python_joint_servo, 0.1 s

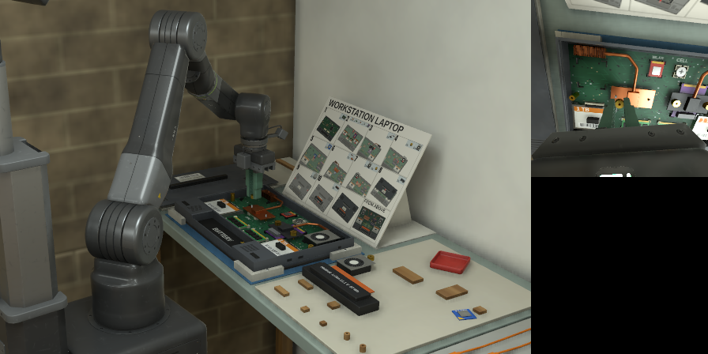R joints -33 44 76 0 59 -151, 560 245 69, 0 0 -100, 7 -100 0, 14. Torso joints 480. Base. Camera -621 -1327 827, 58 74 -34, 79 -61 1
arm.servo_j([-0.571, 0.776, 1.326, 0.004, 1.033, -2.639])
arm.gripper.move(0.014)
torso.move(0.480)
base.move(0.000, 0.000, 0.000)

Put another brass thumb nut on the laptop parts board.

arm.servo_j([-0.502, 0.731, 1.368, 0.002, 1.038, -2.381])
arm.gripper.move(0.000)
